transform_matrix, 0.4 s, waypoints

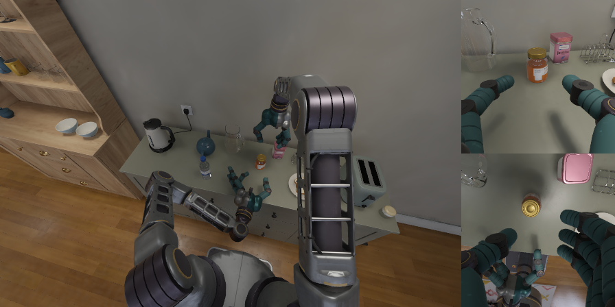R 800 -42 1147, 0 1 -100, 14 -99 -1, 76, tips 0 -54 232, 37 50 235, 0 51 234, -37 51 235. L 625 -1 975, 98 -10 -16, -11 -99 -1, 89, tips 0 60 232, 37 -164 206, 0 -57 235, -37 -164 207. Camera 51 19 1927, 60 14 -79, 23 -97 0
right matrix: 0.990 0.138 0.003 0.800 0.138 -0.990 0.007 -0.042 0.004 -0.006 -1.000 1.147; gripper: 0.076; thumb: 0.000 -0.054 0.232; index: 0.037 0.050 0.235; middle: 0.000 0.051 0.234; ring: -0.037 0.051 0.235
left matrix: 0.155 -0.108 0.982 0.625 -0.027 -0.994 -0.105 -0.001 0.988 -0.011 -0.157 0.975; gripper: 0.089; thumb: 0.000 0.060 0.232; index: 0.037 -0.164 0.206; middle: 0.000 -0.057 0.235; ring: -0.037 -0.164 0.207

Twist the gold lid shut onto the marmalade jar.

done
